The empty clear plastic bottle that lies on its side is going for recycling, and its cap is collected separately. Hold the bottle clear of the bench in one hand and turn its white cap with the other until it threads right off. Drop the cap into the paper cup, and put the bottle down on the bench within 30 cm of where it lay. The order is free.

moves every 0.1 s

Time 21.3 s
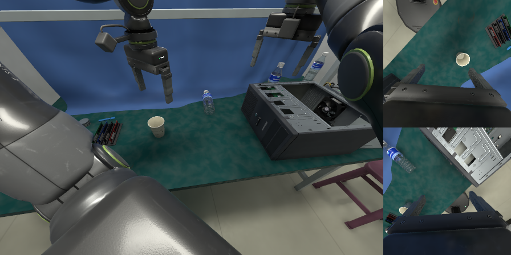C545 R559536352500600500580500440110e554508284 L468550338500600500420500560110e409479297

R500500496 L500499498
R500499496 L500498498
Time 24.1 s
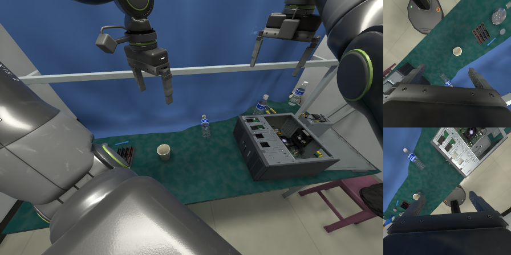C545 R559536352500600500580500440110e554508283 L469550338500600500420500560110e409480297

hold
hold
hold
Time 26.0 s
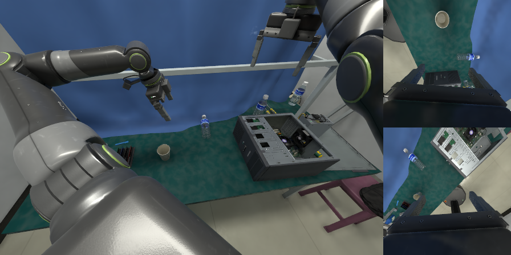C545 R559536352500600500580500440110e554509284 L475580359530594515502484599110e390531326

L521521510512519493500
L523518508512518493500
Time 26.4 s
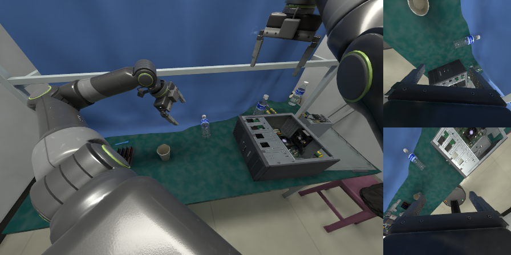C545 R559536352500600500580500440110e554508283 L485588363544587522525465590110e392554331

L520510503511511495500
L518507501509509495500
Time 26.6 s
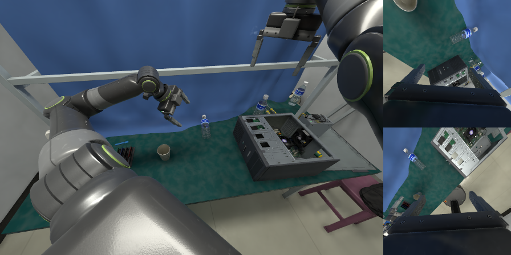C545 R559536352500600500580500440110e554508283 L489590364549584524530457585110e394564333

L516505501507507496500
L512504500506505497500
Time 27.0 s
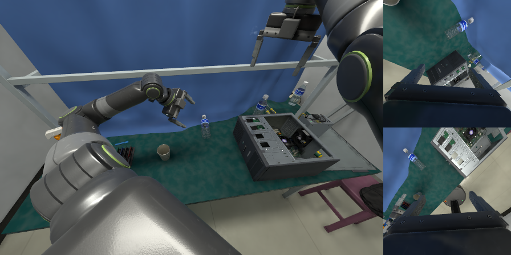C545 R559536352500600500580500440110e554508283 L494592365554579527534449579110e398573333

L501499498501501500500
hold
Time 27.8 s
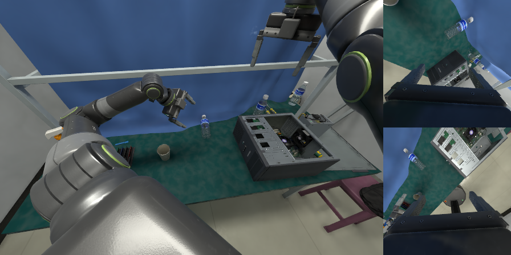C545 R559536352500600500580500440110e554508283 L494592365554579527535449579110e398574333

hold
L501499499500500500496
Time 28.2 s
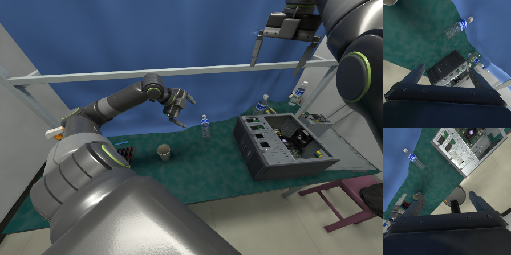C545 R559536352500600500580500440110e554508284 L495592366555579528535448578110e399576333

L509515521506506500500
L512522528508507501489
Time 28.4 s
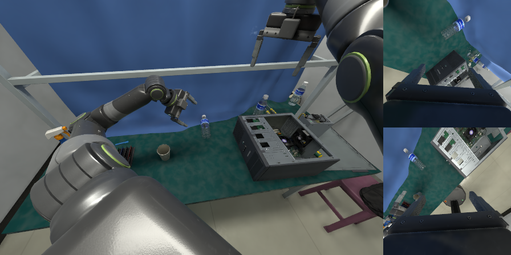C545 R559536352500600500580500440110e554509284 L497596370556578529538445574103e403583333

L515529530510508504500
L516534530513509506496
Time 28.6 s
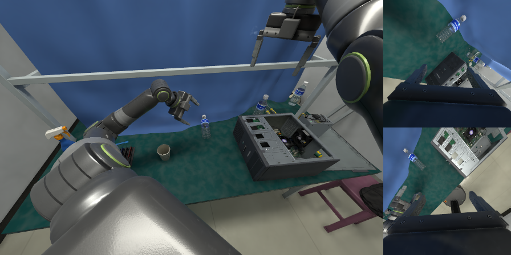C545 R559536352500600500580500440110e554509284 L500602377556577531544441568099e411593333

L517536528516509510500
L517537526519508513497
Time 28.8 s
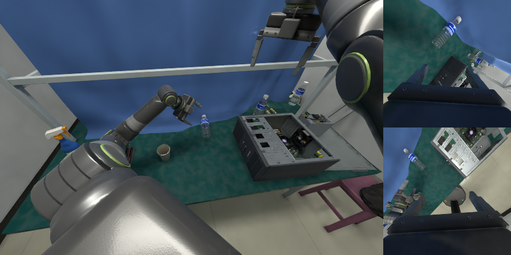C545 R559536352500600500580500440110e554509283 L503610384553577535553437557095e420603330

Re498499499 L518537525522507517500
L518537524524506521500
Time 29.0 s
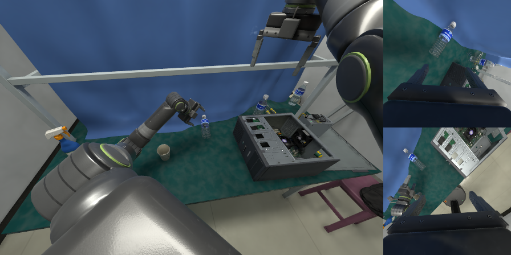C545 R559536352500600500580500440110e554508283 L507619390546577544563436544092e432613327

L518537521523506525500
L517536519521506527500
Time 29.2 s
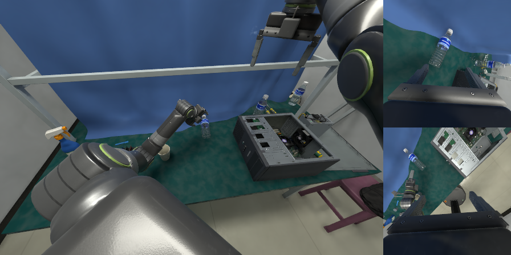C545 R559536352500600500580500440110e554508283 L511627395535576555576443530092e445621321

L517535517519506529500
L517534515518506530497
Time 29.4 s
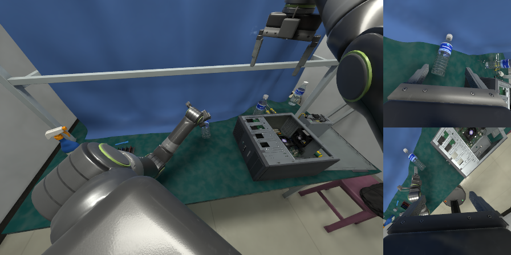C545 R559536352500600500580500440110e553508283 L515636399522573564588457519092e457625315

L516530513516507530500
L513525510513507528500
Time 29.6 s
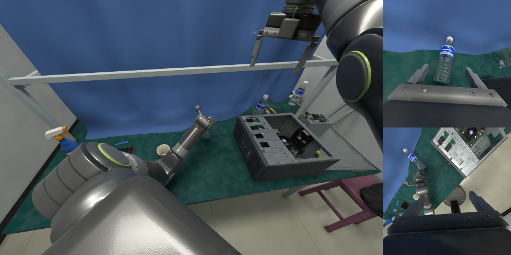C545 R559536352500600500580500440110e553508283 L518643402509569572597476510092e467627310

L511517507510505522500
L508511504508504515497
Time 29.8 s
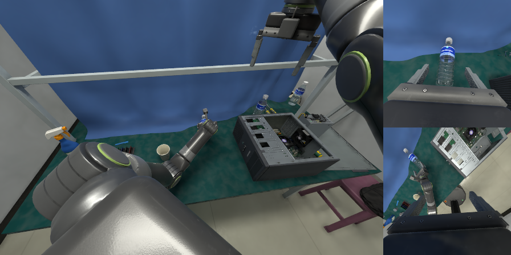C545 R559536352500600500580500440110e553508284 L521647404501565576600493505089e473627308

L504504502504503507500
L501500500501501502500
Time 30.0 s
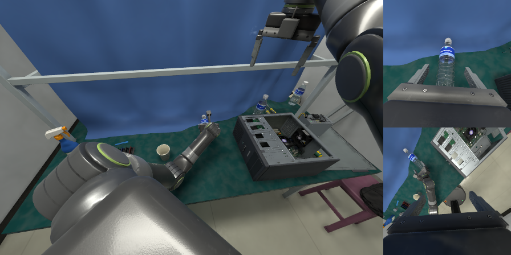C545 R559536352500600500580500440110e553508284 L522649405499562578600499502089e475627307

L499498499
hold
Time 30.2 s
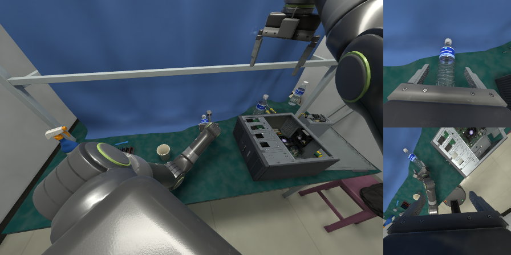C545 R559536352500600500580500440110e553508283 L522649405498562578600500502089e475627307

hold
hold
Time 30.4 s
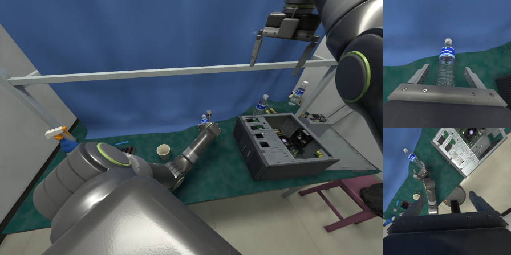C545 R559536352500600500580500440110e553508284 L522649405498562578600500502089e475627307

L500506503501500500496
L499516507
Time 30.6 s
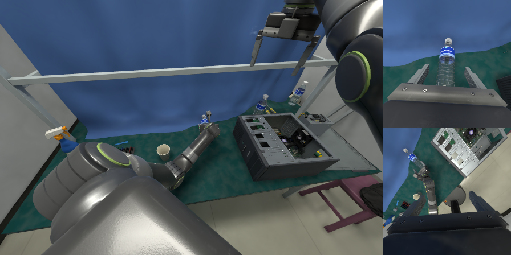C545 R559536352500600500580500440110e553508284 L522651406498561579600500502089e475627308

L499525511
L499531514500500500496
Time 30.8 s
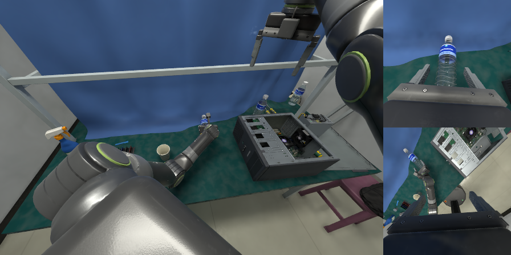C545 R559536352500600500580500440110e553508284 L522658409498562579600500502082e475626309

L498529513500500500496
L498523510501501500496
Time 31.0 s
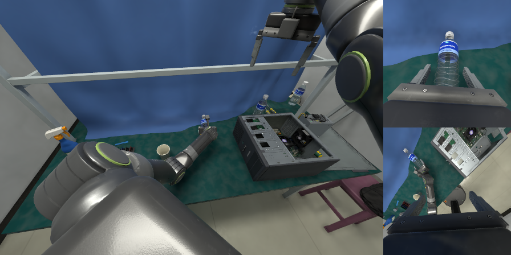C545 R559536352500600500580500440110e553508283 L521664412498561579600500502078e475624311

L499518507500501500496
L500514505500500500496
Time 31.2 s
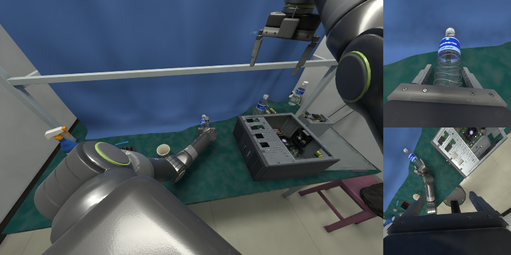C545 R559536352500600500580500440110e553508283 L521668414499561579600500502074e476623313

L500506503500500500496
L499501499500500500496
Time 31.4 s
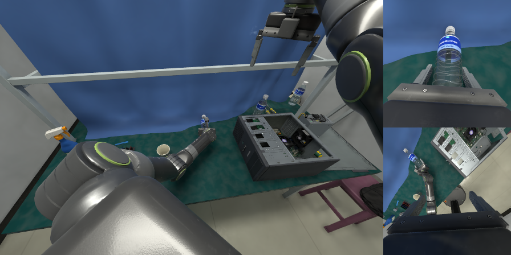C545 R559536352500600500580500440110e553508283 L521669415498561579600500502070e477622314

L500499499500500500496
L500499498500500500496
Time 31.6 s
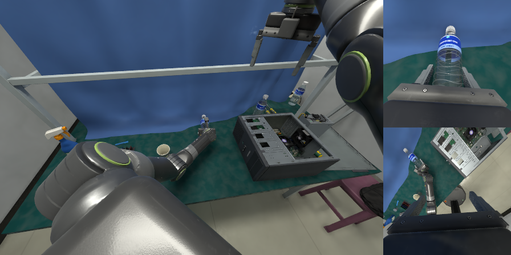C545 R559536352500600500580500440110e553508283 L521669415498562579600500502066e477622314

L500498498500500500496
L500498498500500500496
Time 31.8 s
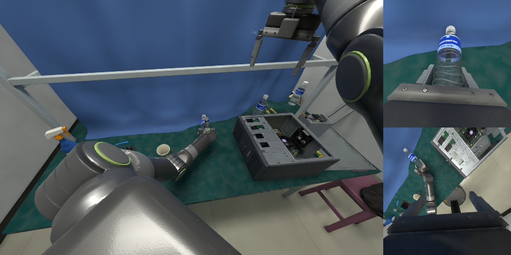C545 R559536352500600500580500440110e553508283 L521669415498562579600500502062e477622314

L500498499501500500496
L500498499501500500496
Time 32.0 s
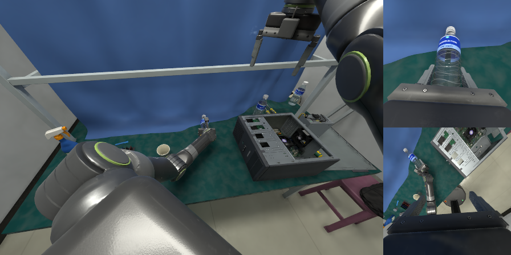C545 R559536352500600500580500440110e553508283 L521669415498561579600500502059e477622314

L500499498500500500496
R500501495501501501500 L500499498500500500496
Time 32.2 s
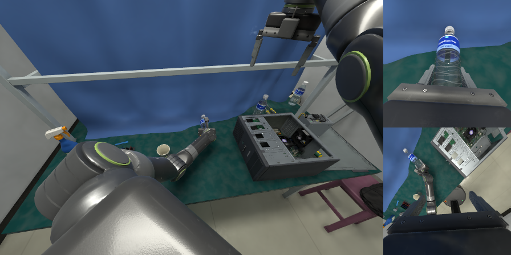C545 R559536352500600500580500440110e553508283 L521669415498561579600500502058e477622314

R500504498501506503500e505506501
R501508502502512506500e512514503 L500497499500500500496
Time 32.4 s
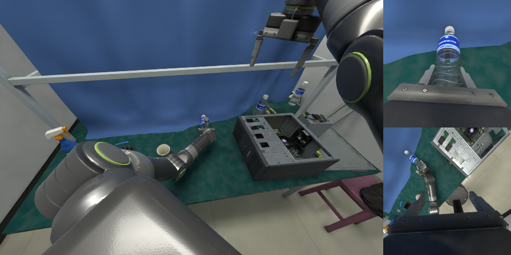C545 R559537353497600501576503435110e554509284 L521670415499561579600500502057e477623314

R503515507504520512500e522523508 L500490499
R504518511504528516500e522519505 L501481499499499498506
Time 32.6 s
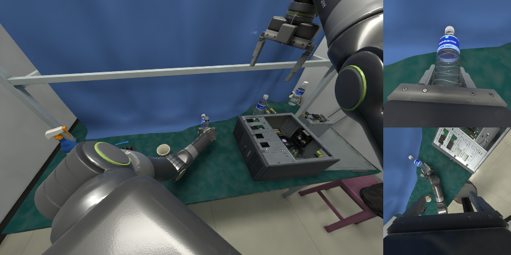C545 R560540356487599505563512423110e558513285 L521667415499562579600499502057e477622314

R504519513502532518500e519515502 L502473498498495493500
R502516513500534520500e519517502 L502466497496491487500
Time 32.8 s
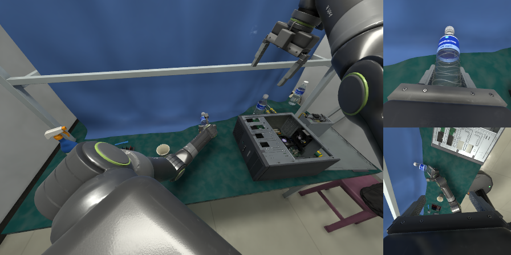C545 R560545360475596510540520410110e562516285 L522661414499563577599492507057e475623314

R503517510497536521500e522523503 L504467494492486477500
R504517508495536521500 L509471493489481468500
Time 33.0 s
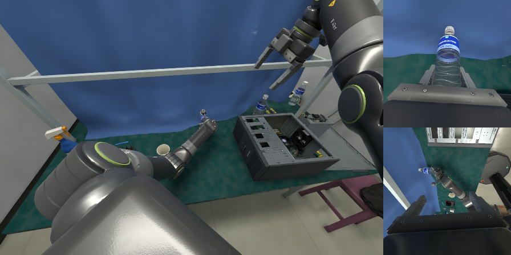C545 R561548363464592516510521403110e567521286 L523654413504568573594473520057e474622316

R505517506492536521500 L513474491486479465506
R506517505488537521497 L515473490485479464500
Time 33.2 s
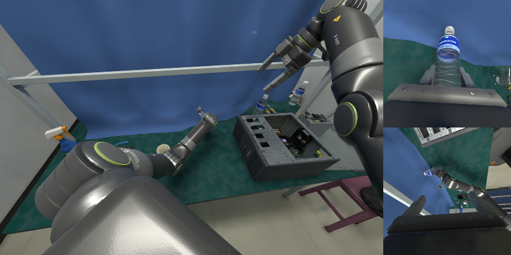C545 R562552366455587521480513403110e572530287 L526648411512574566580453538057e473621318

R505516501484537521500 L517472489484479465500
R504516498482537521492 L516471488483479466500
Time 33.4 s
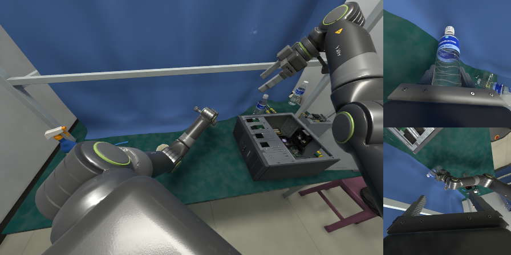C545 R563555367448582523453495412110e575535286 L529642409522577560558441556056e471619321

R504517495479536520500 L516472487482479467500
R504519493476535519487 L516473487480479467500
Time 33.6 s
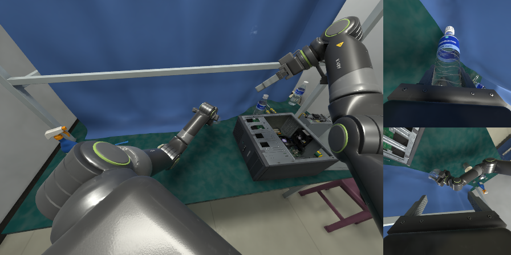C545 R564559366442578525434473430097e579542286 L533637406532579553532438572056e470618324

R504519492474535519500 L515475486478480469500
R503519491472534519495 L513478485475480472500
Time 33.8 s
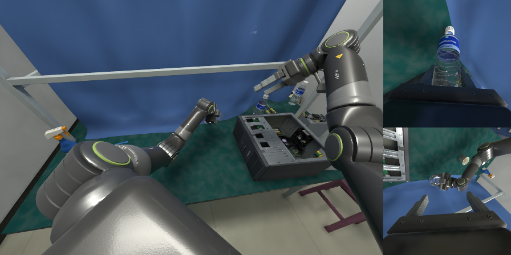C545 R565564365438574526424451457092e581549285 L536632403543579545507448585056e467616327

R503519490471533518500 L510482485472480475500
R504519490470533517495 L508486484470481477500
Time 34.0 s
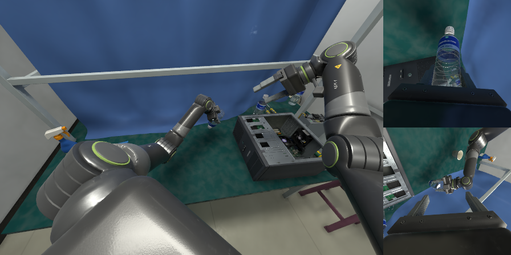C545 R566568364434571525425435489087e582555284 L538628400551579535486468594056e465614330

R505518490469532517500 L507491483468481480500
R505518491468531518495 L505494483466482484500
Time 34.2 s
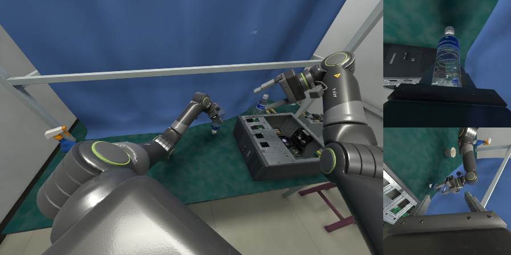C545 R567572362431568525436427522082e584559283 L539627397558578523469495595056e463612332

R505517493468531519500 L504497483465483487500
R506517494468531519495 L503499483464484489500
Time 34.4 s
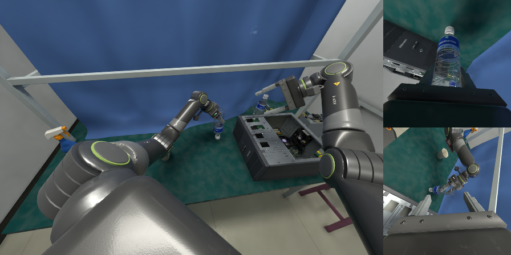C545 R569576361427564525456428554077e585563281 L540627393563577509458524588056e462610334

R507516495469530519500 L501499483463484491500
R508516497469530519495 L501498484463485493500
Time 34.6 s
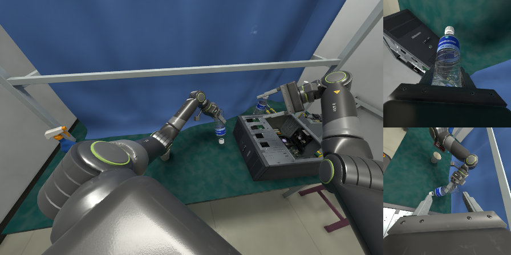C545 R570580361425560528480439577072e587567280 L540626390568573496451550572056e461608336

R508516498469530519500 L502498485462485495500
R509515499469529520495 L503498486462485496500
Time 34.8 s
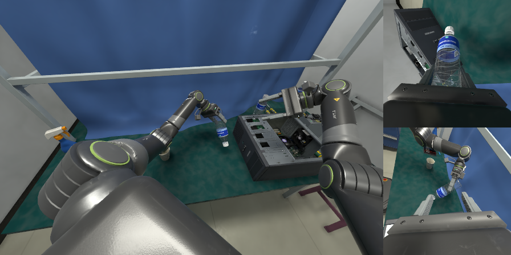C545 R572584361423555531507459591067e588571278 L541626387572568483446569548056e461607337

R510515499469528521500 L504497488462486497500
R510515499469528521494 L505495491462486498500
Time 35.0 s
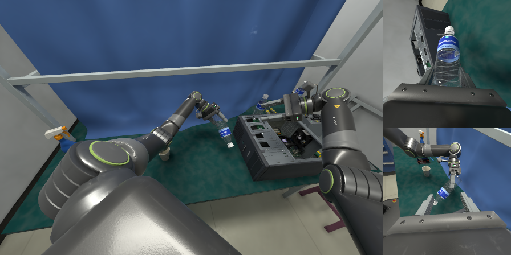C545 R575587362421551536532484593061e589574276 L542626385575559472444580520056e461605338

R510516499468528522500 L507494493461485499500
R510516499468528522500 L510494496461484499500
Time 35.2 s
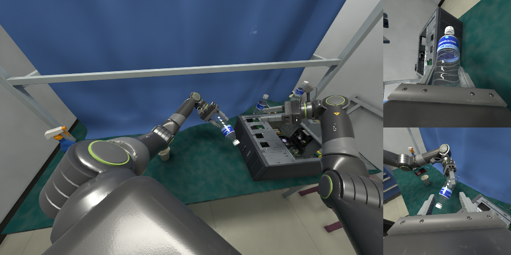C545 R577591362421547540551513585061e590578274 L544625384580549465444582489056e463604339

R510516499468527522500 L512494498461484500500
R510516499469526523500 L513493501460484501500
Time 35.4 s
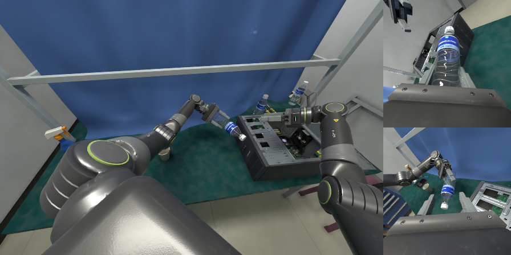C545 R579595363423544546562541566061e591582272 L546624384584538461447574458056e465603340

R509516498470525522500 L514493503461485501500
R507515498472523521500 L514495504464486501500
